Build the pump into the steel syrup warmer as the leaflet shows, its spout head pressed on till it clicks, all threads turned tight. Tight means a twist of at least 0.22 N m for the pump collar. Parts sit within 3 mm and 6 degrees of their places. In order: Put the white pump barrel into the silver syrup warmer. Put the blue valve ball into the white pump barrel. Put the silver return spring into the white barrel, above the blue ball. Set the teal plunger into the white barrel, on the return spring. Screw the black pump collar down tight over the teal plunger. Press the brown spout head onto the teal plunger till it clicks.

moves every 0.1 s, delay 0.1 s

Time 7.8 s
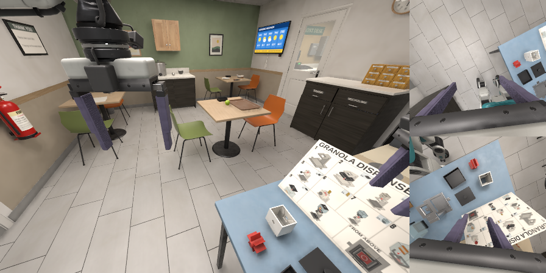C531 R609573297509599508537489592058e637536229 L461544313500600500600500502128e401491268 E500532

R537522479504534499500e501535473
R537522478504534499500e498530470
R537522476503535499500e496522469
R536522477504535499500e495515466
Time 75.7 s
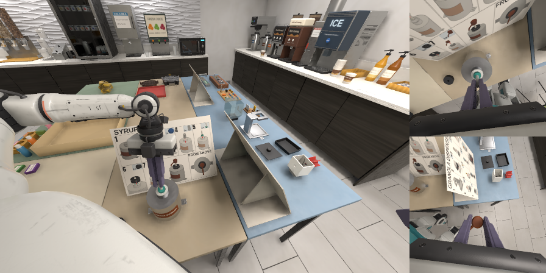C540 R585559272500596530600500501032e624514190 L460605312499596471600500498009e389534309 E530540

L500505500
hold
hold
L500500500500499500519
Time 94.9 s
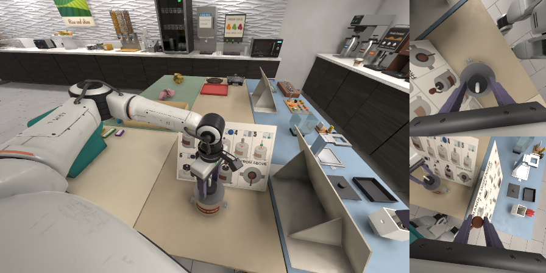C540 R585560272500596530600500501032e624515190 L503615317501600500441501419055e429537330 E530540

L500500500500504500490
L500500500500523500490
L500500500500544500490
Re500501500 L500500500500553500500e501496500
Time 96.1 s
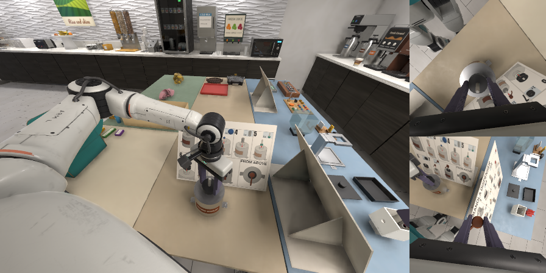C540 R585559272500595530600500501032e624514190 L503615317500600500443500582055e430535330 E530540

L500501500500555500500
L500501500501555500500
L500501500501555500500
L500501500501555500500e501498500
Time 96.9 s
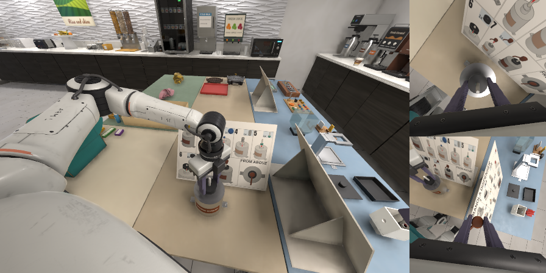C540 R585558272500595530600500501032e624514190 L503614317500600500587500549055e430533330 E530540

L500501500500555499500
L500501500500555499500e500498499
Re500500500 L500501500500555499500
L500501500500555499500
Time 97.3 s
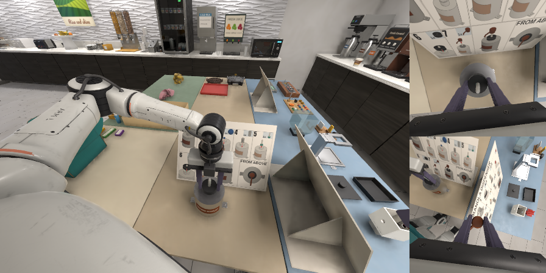C540 R585558272500596530600500501032e624514190 L503614317500600500595500469055e431531330 E530540

L500501500500555499500
L500501500500555499500
L500501500500551500500
L500501500500532500500
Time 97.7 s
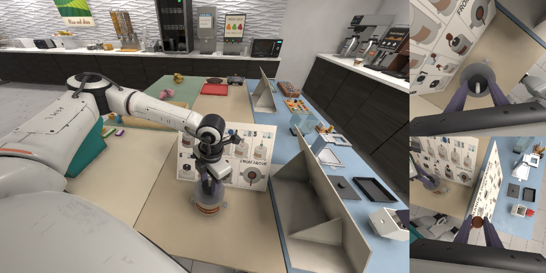C540 R585560272500596530600500501032e624515190 L503616317500600500541500409055e430533330 E530540

hold
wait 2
L500501500500500500516
hold
hold
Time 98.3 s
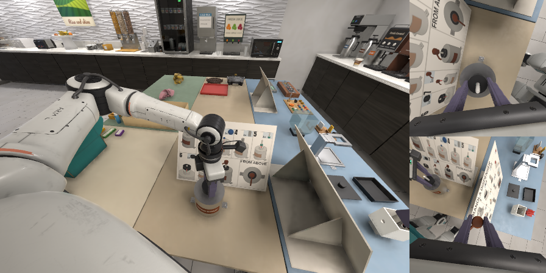C540 R585560272500595530600500501032e624515190 L503616317500600501523500403055e430533330 E530540

hold
hold
hold
L500500500500487500500
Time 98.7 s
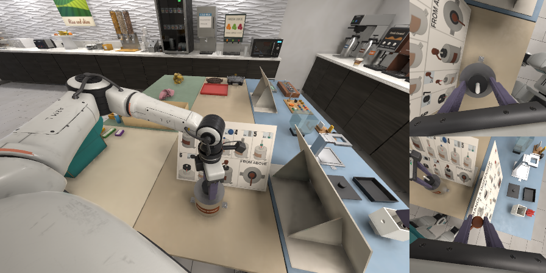C540 R585560272500596530600500501032e624515190 L503616317500600500523500403071e430533330 E530540

L500500500499465500500
L500500500499450500500
L500500500500446500500e500499500
L500500500500445500500
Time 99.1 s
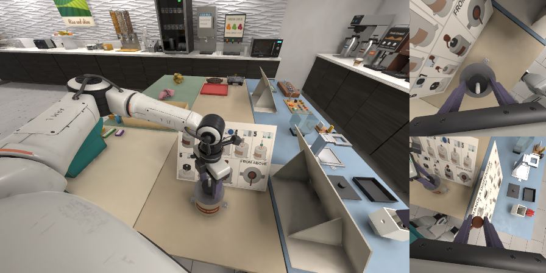C540 R585559272500596530600500501032e624515190 L503616317500600500571500430071e430533330 E530540

L500499500500445500500
L500500500500445500500
L500500500500445500500
L500500500500445500500e500500500
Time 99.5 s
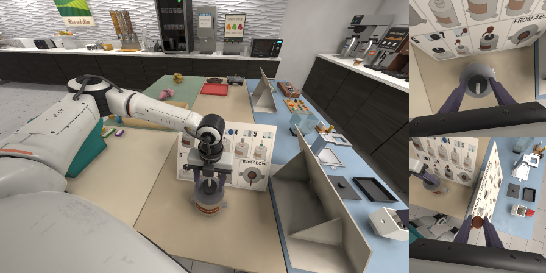C540 R585559272500596530600500501032e624515190 L503616317500600500600500505071e430535330 E530540

L500500500500446500500
L500500500500446499500
L500500500500445499500e498501500
L500500500499445500500
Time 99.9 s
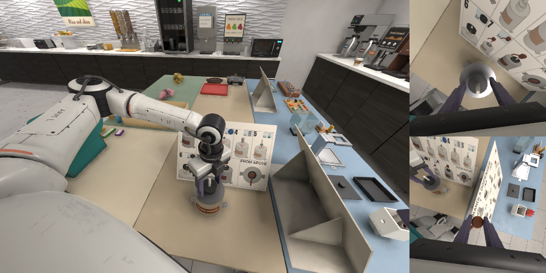C540 R585559272500595530600500501032e624514190 L503616317501600501564499577071e430535330 E530540

L500500500499445500500
L500500500500445500500e500499499
L500499500500445500500
L500499500500446500500
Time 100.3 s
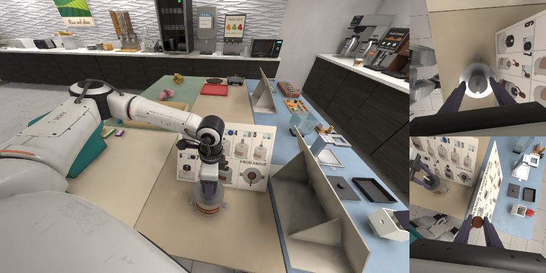C540 R585559272500596530600500501032e624515190 L503615317500600500486500599071e430534330 E530540

L500500500500446500500
L500501500500445500500
L500500500500445500500e501499500
L500500500500445500500
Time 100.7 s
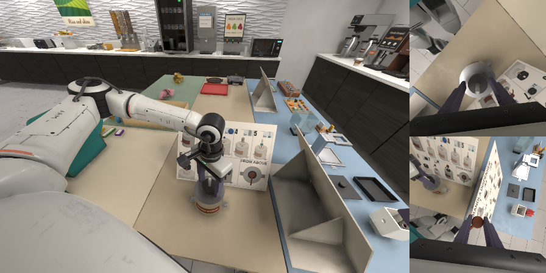C540 R585559272500596530600500501032e624514190 L503615317500600500417500556071e430535330 E530540

L500500500500445500500
L500500500499445500500
L500500500500445500500
L500500500500445500500e500500501
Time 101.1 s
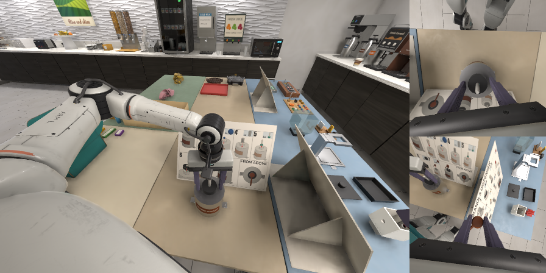C540 R585559272500596530600500501032e624514190 L503615317501600500403500477071e429537330 E530540

L500500500500446500500
L500500500500458500500
L500500500500480500500
L500500500500495500500
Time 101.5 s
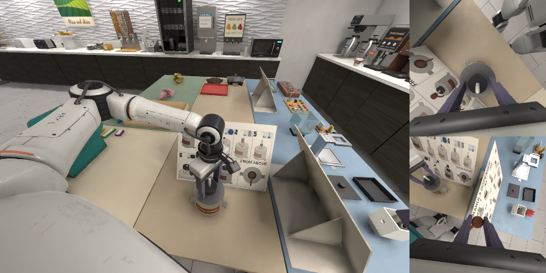C540 R585560272500596530600500501032e624515190 L503616317501600500439501420071e429537330 E530540

hold
L500500500500500500493
hold
hold
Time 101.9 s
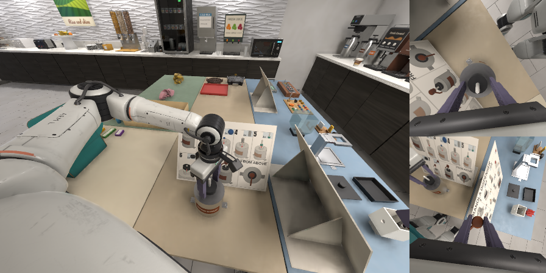C540 R585560272500596530600500501032e624515190 L503616317501600500441501419064e429537330 E530540

L500500500500500500493
hold
L500500500500500500493
hold
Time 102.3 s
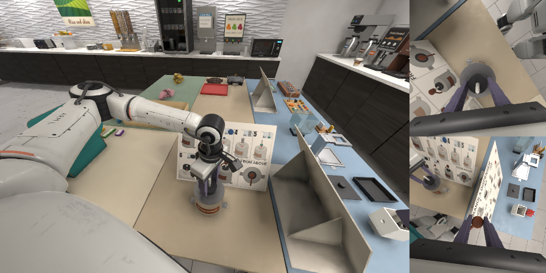C540 R585559272500596530600500501032e624515190 L503616317501600500441501419055e429537330 E530540

hold
L500500500500513500500
L500500500500535500493e501497501
L500500500500550500500
L500500500500554500500
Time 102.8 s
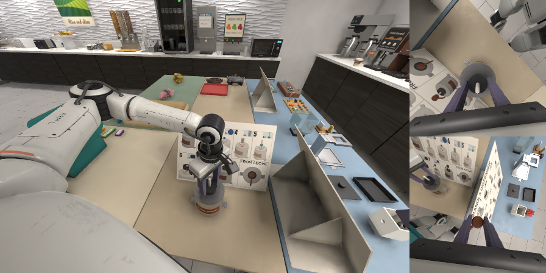C540 R585560272500595530600500501032e624515190 L503616317501600500417501444055e429537330 E530540

L500500500500555500500
L500500500500555500500e501496499
L500500500501555500500
L500500500501555500500
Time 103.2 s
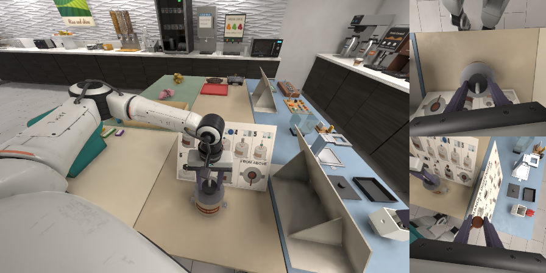C540 R585559272500596530600500501032e624515190 L503616317501600500403501524055e429536330 E530540

L500500500500555500500
L500501500500555500500e501497500
L500501500501555500500
L500501500501554500500
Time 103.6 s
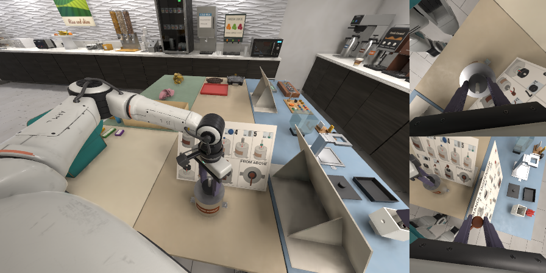C540 R585559272500595530600500501032e624514190 L503616317501600500452501588055e430535330 E530540

L500501500501554500500
L500501500501555500500
L500501500501555500500e502497500
L500501500501555500500
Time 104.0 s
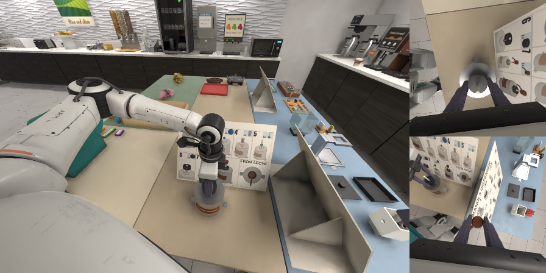C540 R585559272500595530600500501032e624515190 L503616317500600499532500595055e430535330 E530540

L500501500501555500500
L500501500501555499500e499498500
L500501500501555499500
L500501500501555499500
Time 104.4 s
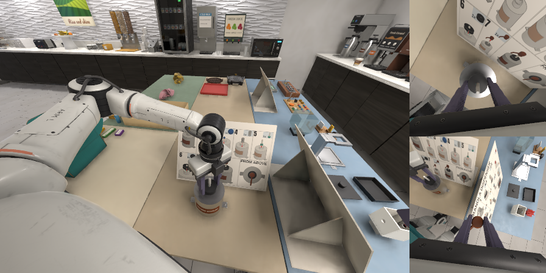C540 R585560272500595530600500501032e624515190 L503617317500600499592500540055e430535330 E530540

L500501500501555499500
L500501500500555499500
L500501500500555499500e500497499
L500501500500555499500
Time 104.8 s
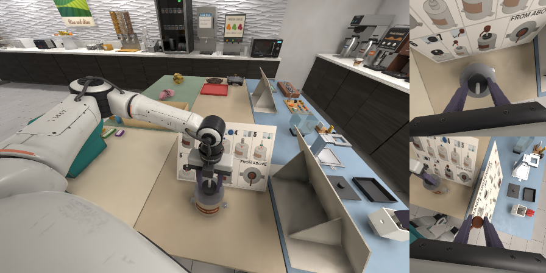C540 R585560272500595530600500501032e624515190 L503616317500600500591500459055e431534330 E530540

L500501500500549499500
L500501500500537499500
L500501500500525500500
L499501500500518500500
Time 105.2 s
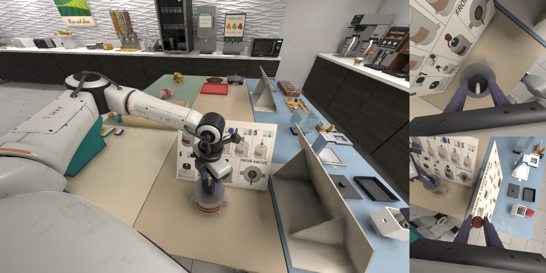C540 R585558272500595530600500501032e624514190 L503615317501600500550500413056e430532330 E530540

L500501500500512500500
hold
hold
L500501500500502500500
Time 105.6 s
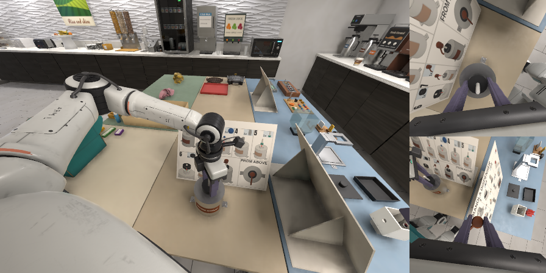C540 R585558272500595530600500501032e624514190 L503615317501600500538500407055e430532330 E530540

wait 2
R491503505500498500500 L500501500500502500519
R480507511500496500500 L500499500
R468512519500494500500 L500491500
R458516524500492500500 L500479500
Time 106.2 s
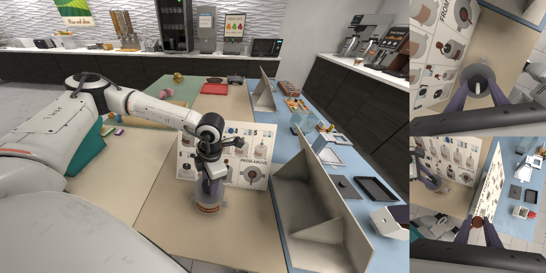C540 R580560275499596529600500505032e623512198 L503615317501600500538500407055e430532330 E530540

R451518527500490500500e490487548 L499460500500501500500
R447519528501490501500e485487551 L495445502501499499500
R446519529501490501500 L475453506501494499500
R446521531501489501500 L456471513501490500500
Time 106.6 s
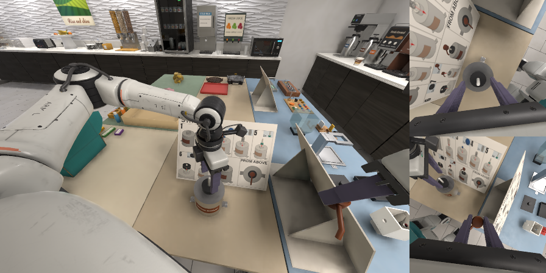C540 R558568287495596528598500519032e616507221 L500599318501600501538500408074e423525328 E530540

R446521532501489500500 L447477516501487500500
R446520531501490500500 L445478514501487500500
R447519530501490501500e464504548 L443479511501487500500
R447519530501490501500 L442480508501487500500
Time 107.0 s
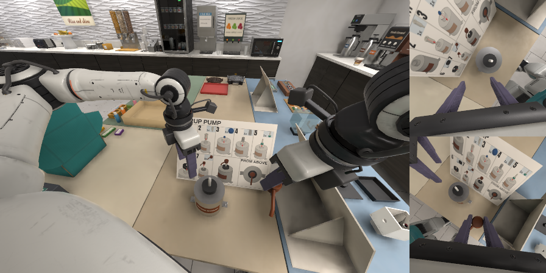C540 R534577300491596527594500534032e602507244 L478589323502600503554501416074e398527316 E530540

R447520531501489501500 L442481504502488500500
R448520531501489501500 L441483499502488501500
R452520528501491500500 L440485494502489501500
R459520524501492500500 L440485491503489501500
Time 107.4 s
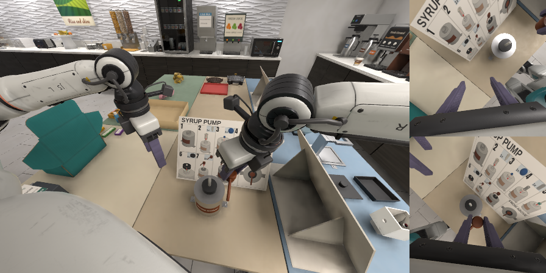C540 R511586313486596524587500549032e583513261 L453581324502600506568503427074e379535296 E530540

R475520516 L440486489503489502500e474527452
R491518508501498501500 L443486488502490502500e481524455
R499510503 L452485491501489501500e486509460
L460483494500487501500e489492466
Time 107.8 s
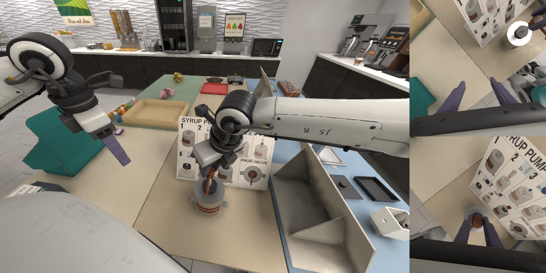C540 R502594318484596524584500554032e577519265 L428575319501599511578506438074e370544276 E530540

L466482497499486501500e492482473
Re500500500 L481479502497484500500e497474491
R500501500 L496477508494482500500e503467509
L506477510493483499500e506468518
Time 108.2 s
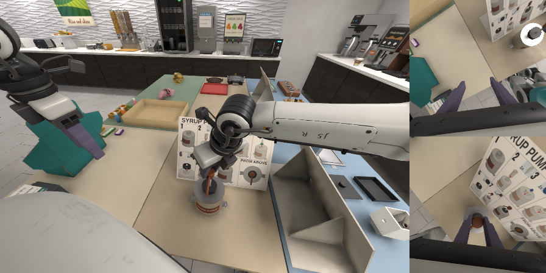C540 R502594318484596524584500554032e577519265 L417566319499600508590504457074e369533271 E530540

L509482509495487499500e507475517
R500499500 L508487507497491499500e506483513
L505494504498495499500e503492507
hold
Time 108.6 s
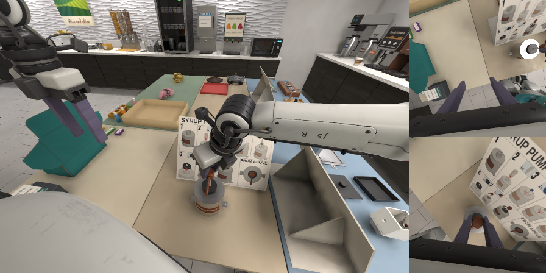C540 R502595318484596524584500554032e577518265 L420559322500600500597500474074e371525277 E530540

hold
hold
R501505500
R502509499
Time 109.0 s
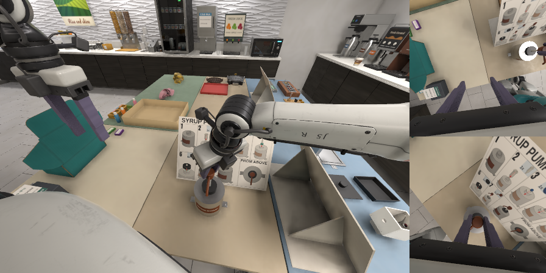C540 R502595318484596524584500554032e577519265 L420559322500600500597499475074e371525277 E530540

R501510499
R500508500
hold
hold
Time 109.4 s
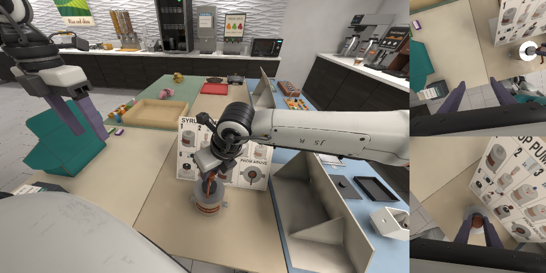C540 R502598318484596525584500554032e577520265 L420559322500600500597500475074e371525277 E530540

hold
R500506499
R500510499
R501513499500500499500
R501514500 L500500501
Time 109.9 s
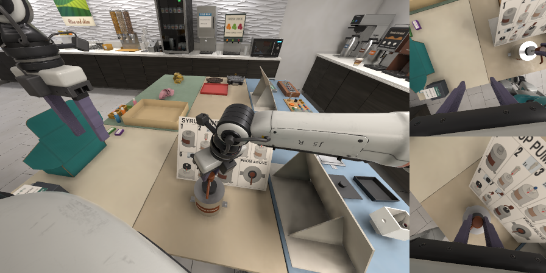C540 R502599319484595525584500554032e577521266 L420559322500600500597500475074e371525277 E530540

R500512500
hold
hold
R501506499
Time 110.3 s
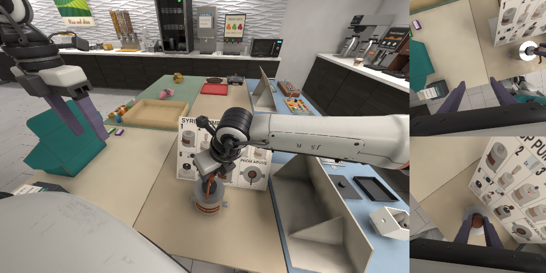C540 R502600319484595526584499554032e577521266 L420559323500600500597500475074e371525277 E530540

R501502499
R501498500
R500494500
hold
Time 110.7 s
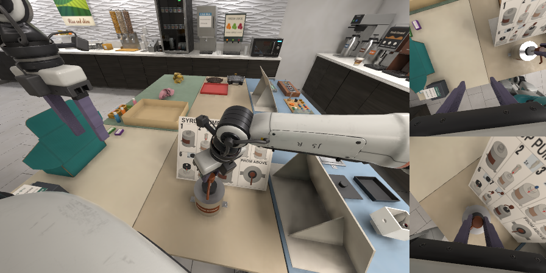C540 R502599318484596525584500554032e577520265 L420559322500600500597500475074e371525277 E530540

R500497500
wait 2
R500501500
R500503500500500500520
R500504499500500500500
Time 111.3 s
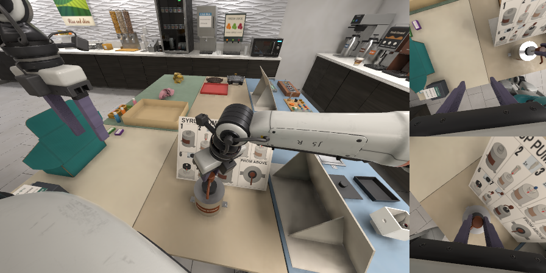C540 R502599318484596525584500554032e577521265 L420559322500600500597500475074e371525277 E530540

hold
hold
hold
hold
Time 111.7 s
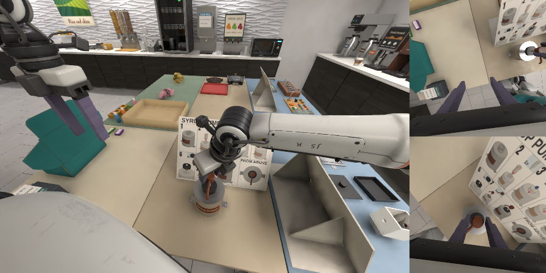C540 R502600318484596525584500554052e577521266 L420559322500600500597500475074e371525277 E530540

R500498500
R500491500
R502482499
R513476493499502499500e510483491
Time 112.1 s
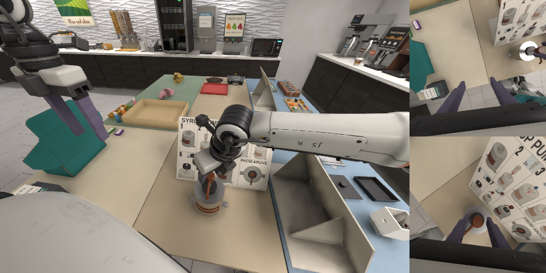C540 R502597318484596525584500554052e578519265 L420559322500600500597500475074e371525277 E530540

R525474485498505499500e518479485
R538477478497508498500
R547482473495509497500
R550484471495509497500
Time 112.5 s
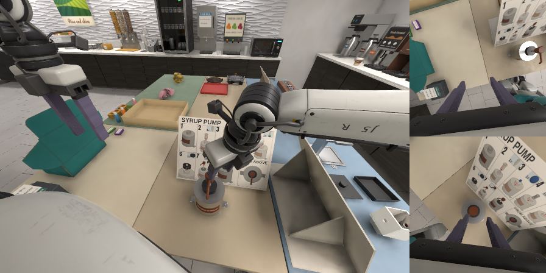C540 R515586311489597523588499547052e589511256 L420558322500600500597499475074e371525277 E530540

R550485470495510497500
R551484470494510497500
R551484470494510497500
R550484470494510498500
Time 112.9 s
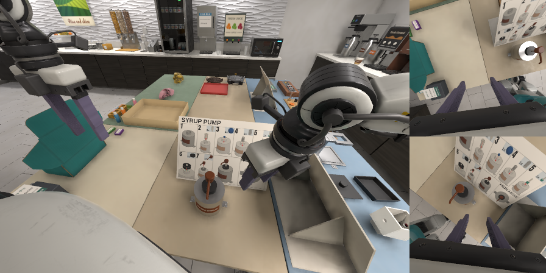C540 R537579298495598518594499533052e604507242 L420558322501600500597499475074e371525277 E530540

R550484469494510498500e525494461
R550484469494510498500e523495459
R550484470494510499500e521499459
R550484470494510499500e519503459
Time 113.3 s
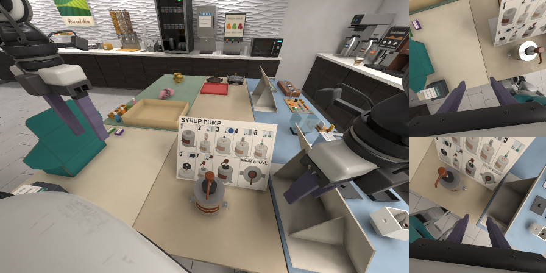C540 R559572285499599511598499519052e615506223 L420559322501600500597499475074e371525277 E530540

R549485470494510499500e515504461
R544486472494509500500e512506465
R538487476494507500500e509505470
R529491483496505500500
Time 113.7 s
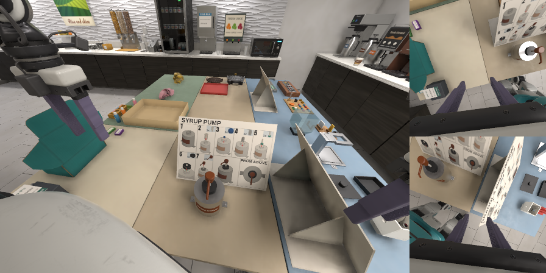C540 R578565273499600504600500505052e621508207 L420559322501600500597499475074e371525277 E530540

R519494489497504499500
R510497495
hold
hold
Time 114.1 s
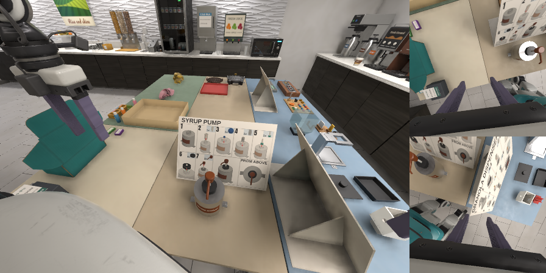C540 R586563269500600500600500501052e621509204 L420559322500600500597500475074e371525277 E530540

hold
hold
hold
hold
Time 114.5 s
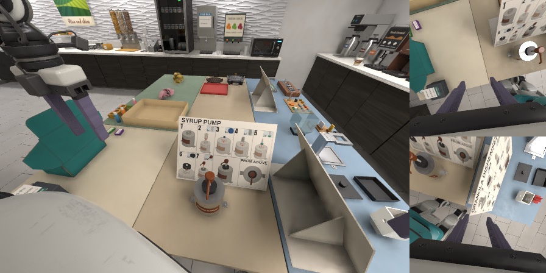C540 R586563269500600500600500501052e621509204 L420559322500600500597500475074e371525277 E530540

hold
hold
hold
hold
